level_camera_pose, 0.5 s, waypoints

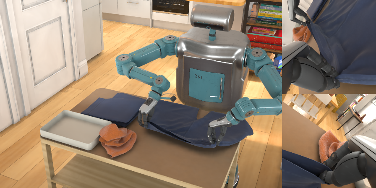R 19 973 1494, -10 99 -9, -70 -14 -70, 0, tips 14 39 125, 25 48 125, 4 49 126. L 337 969 1347, -9 98 -19, 91 0 -42, 0, tips 16 -37 126, 23 -51 126, 5 -50 127. Base. Camera 1829, 0 47 88, 100 0 0
R505743623490599491430486430000t500500500i500500500m500500500 L584742587491598481591500458000t500500500i500500500m500500500 B500500500

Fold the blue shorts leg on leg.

R505743624489599490430485430000t503519494i495490495m501493497 L585742587491598480590500457000t501480493i497512495m500508496 B497500500
